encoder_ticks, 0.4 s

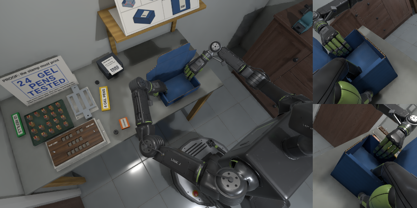R joints 51 27 -36 65 93 -87 -74, 536 -132 765, -1 24 -97, -7 97 24, 4, tips 16 44 122, 22 64 124, 4 62 124, -12 61 120, -27 63 109. L joints 63 24 -55 58 101 -85 -77, 543 103 772, -3 -13 -99, 20 97 -14, 3, tips 18 -40 121, 22 -59 124, 5 -58 124, -13 -56 121, -28 -59 109. Torso joints 299. Base. Camera 223 429 1668, 29 -28 -91, -59 -81 6
2632,2350,1640,2790,3108,1064,1209,4,16,44,122,22,64,124,4,62,124,-12,61,120,-27,63,109,2770,2323,1426,2708,3194,1080,1175,3,18,-40,121,22,-59,124,5,-58,124,-13,-56,121,-28,-59,109,299,0,0,2048

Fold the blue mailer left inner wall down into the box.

2633,2346,1638,2780,3106,1065,1203,6,16,42,122,21,66,124,4,64,124,-12,63,120,-27,65,109,2767,2320,1425,2701,3191,1087,1168,5,18,-38,122,22,-61,124,5,-60,124,-13,-58,121,-28,-61,109,299,0,0,2048
